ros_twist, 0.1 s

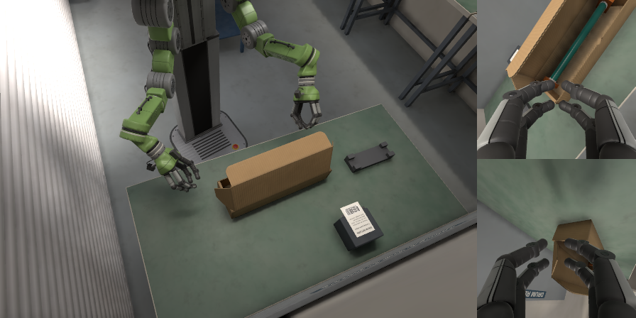R 558 -353 1020, 67 34 -67, -67 66 -34, 26, tips 19 -21 146, 18 21 146, -18 21 147, -18 -21 147. L 587 133 1031, 67 -35 -66, -74 -44 -51, 9, tips 18 15 144, 18 -10 143, -18 -10 143, -18 12 143. Base. Camera 965 -473 1936, -38 29 -88, 55 84 4

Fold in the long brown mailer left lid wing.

right_twist: {linear: {x: 0.082, y: 0.126, z: 0.067}, angular: {x: 0.68, y: -0.33, z: -0.46}}
right_gripper: {position: 0.026}
right_thumb: {thumb_x: 0.000, thumb_y: 0.000, thumb_z: 0.000}
right_index: {index_x: 0.000, index_y: 0.000, index_z: 0.000}
right_middle: {middle_x: 0.000, middle_y: 0.000, middle_z: 0.000}
right_ring: {ring_x: 0.000, ring_y: 0.000, ring_z: 0.000}
left_twist: {linear: {x: 0.146, y: 0.169, z: 0.029}, angular: {x: -0.95, y: 0.08, z: 0.14}}
left_gripper: {position: 0.025}
left_thumb: {thumb_x: 0.000, thumb_y: 0.000, thumb_z: 0.000}
left_index: {index_x: 0.000, index_y: 0.000, index_z: 0.000}
left_middle: {middle_x: 0.000, middle_y: 0.000, middle_z: 0.000}
left_ring: {ring_x: 0.000, ring_y: 0.000, ring_z: 0.000}
cmd_vel: {linear: {x: 0.000, y: 0.000}, angular: {z: 0.00}}
